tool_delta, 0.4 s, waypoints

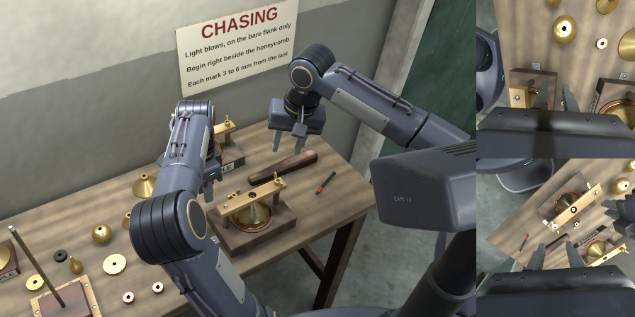R 114 635 658, -10 99 10, -99 -11 5, 40. L -73 764 630, 5 99 -9, -50 10 86, 25. Base. Camera 869, 1 72 70, 100 -1 0

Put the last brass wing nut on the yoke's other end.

R477490411485484445500 L417531516500500500500 B500500500
